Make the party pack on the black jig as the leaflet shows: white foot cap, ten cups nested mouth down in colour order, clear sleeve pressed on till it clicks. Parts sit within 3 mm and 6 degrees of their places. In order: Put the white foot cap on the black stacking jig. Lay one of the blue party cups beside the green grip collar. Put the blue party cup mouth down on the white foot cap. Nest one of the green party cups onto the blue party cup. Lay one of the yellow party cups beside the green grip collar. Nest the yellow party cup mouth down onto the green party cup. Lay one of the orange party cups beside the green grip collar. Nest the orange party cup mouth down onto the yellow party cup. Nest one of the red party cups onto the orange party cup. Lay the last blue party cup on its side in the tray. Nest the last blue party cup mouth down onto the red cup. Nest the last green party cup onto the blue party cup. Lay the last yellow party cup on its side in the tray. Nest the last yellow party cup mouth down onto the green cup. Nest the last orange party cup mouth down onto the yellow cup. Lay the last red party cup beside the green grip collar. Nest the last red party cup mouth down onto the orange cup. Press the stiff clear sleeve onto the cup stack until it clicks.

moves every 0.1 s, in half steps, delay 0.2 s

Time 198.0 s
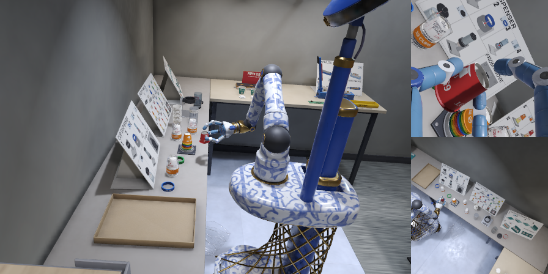C528 R510676603406504467469453583042t500470646i524514645m474515646e582596603

R500502500
hold
hold
hold
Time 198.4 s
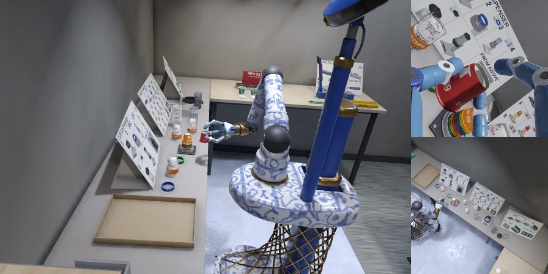C528 R510676603405502468471454584042t500470646i524514645m475515646e582597603

hold
R499500499
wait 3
R494500506
R487498516
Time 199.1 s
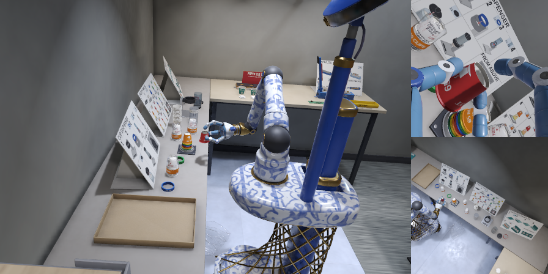C528 R510676603405502468471454584042t500470646i524514645m475515646e582597603

R475498528
R463500540501500501500
R453500549
R449498557
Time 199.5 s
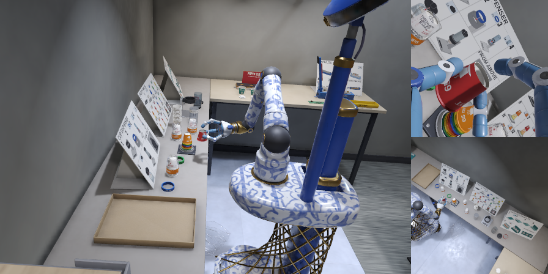C528 R505676609405502468471453583042t500470646i524514645m475515646e580599605

R448498561503502500500
R448500558
R452504551503502500500
R462510541
